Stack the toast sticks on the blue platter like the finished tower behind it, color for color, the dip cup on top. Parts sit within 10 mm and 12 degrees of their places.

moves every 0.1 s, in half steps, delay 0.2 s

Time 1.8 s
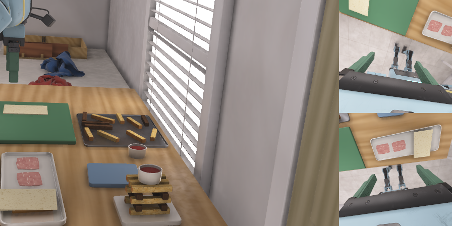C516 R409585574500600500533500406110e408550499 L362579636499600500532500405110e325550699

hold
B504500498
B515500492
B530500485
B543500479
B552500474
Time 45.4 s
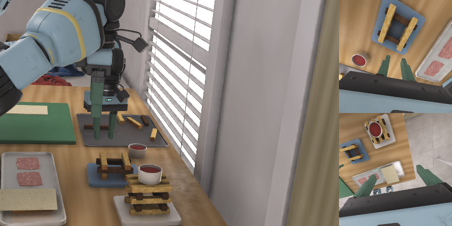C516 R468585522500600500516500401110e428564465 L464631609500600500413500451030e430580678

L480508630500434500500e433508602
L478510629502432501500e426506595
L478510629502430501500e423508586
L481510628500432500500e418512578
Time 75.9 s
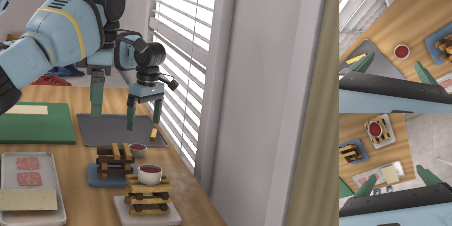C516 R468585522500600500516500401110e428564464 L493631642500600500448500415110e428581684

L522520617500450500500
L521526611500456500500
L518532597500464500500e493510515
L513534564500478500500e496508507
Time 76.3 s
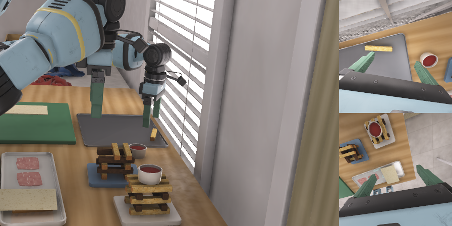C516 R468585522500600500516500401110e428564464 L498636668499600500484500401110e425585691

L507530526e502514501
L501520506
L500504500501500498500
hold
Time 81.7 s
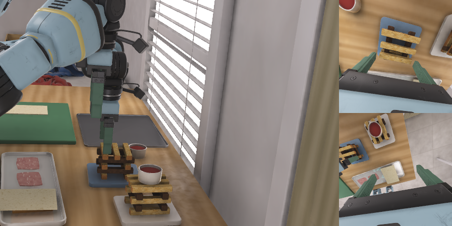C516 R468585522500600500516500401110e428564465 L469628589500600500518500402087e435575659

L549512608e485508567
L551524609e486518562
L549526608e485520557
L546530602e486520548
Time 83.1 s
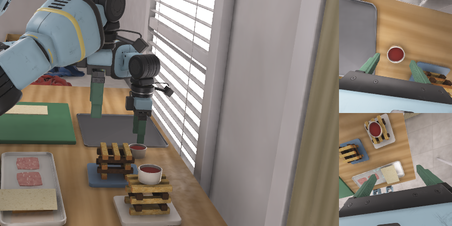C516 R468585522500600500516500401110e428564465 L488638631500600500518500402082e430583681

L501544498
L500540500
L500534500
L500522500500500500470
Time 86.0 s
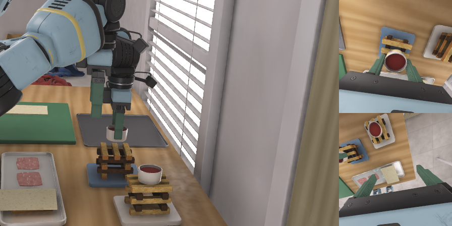C516 R468585522500600500516500401110e428564465 L475622587500600500518500402055e435573653

hold
L499512502
L497526501501500498500
L497528501
L500522500
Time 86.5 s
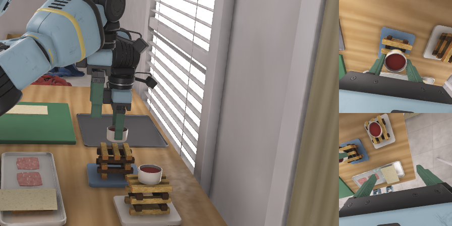C516 R468585522500600500516500401110e428564465 L475624587500600500518500402055e435574653

L500516500
L500512500500500500523
hold
L500502500
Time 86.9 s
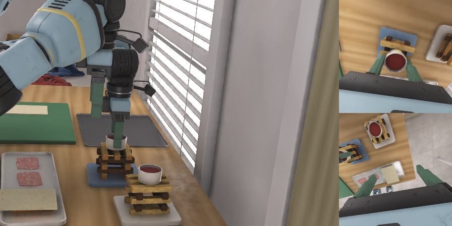C516 R468585522500600500516500401110e428564465 L475629587500600500518500402056e436576654

hold
hold
hold
L498482499
L497460501499500502500
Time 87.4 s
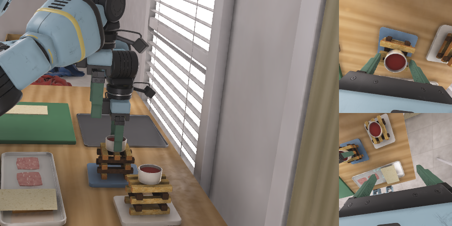C516 R468585522500600500516500401110e428564465 L475629587500600500518500402078e436576654

L494432513
L489416531500500500532e485452519
L479422558
L468442582
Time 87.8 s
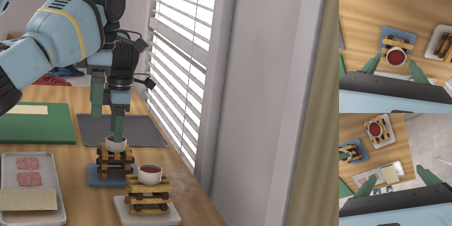C516 R468585522500600500516500401110e428564465 L474618589500600500518500402079e434569656

L463460597
L462472602e464490596
L463476600e457490591
L465476594
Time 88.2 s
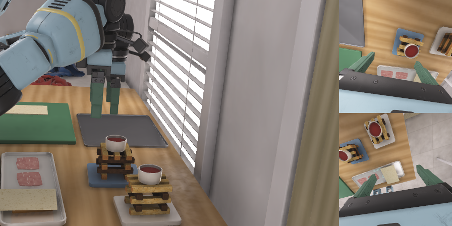C516 R468585522500600500516500401110e428564465 L467606607500600500518500402110e427565675

L472484572
L484488547
L493494522
hold
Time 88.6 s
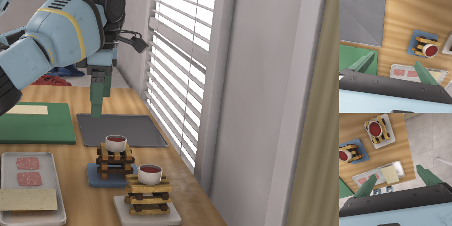C516 R468585522500600500516500401110e428564465 L461602625500600500518500402110e420565689

hold
hold
hold
hold
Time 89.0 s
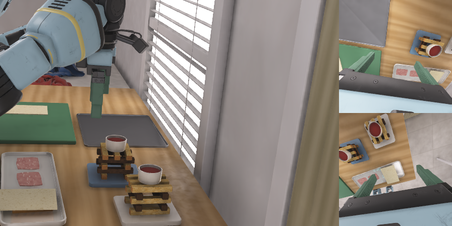C516 R468585522500600500516500401110e428564465 L460601627500600500518500402110e419565690

hold
hold
hold
hold
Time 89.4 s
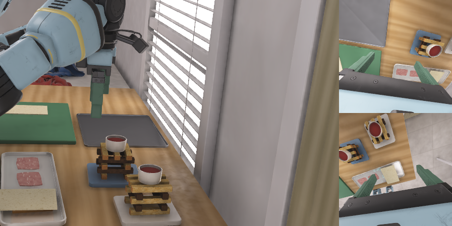C516 R468585522500600500516500401110e428564465 L460601627500600500518500402110e419565690

hold
hold
hold
hold
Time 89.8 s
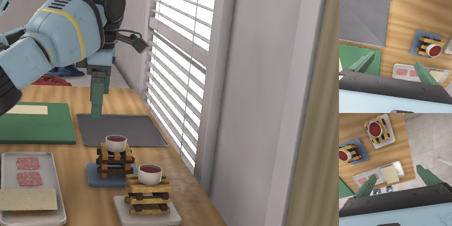C516 R468585522500600500516500401110e428564465 L460601627500600500518500402110e419565690

done
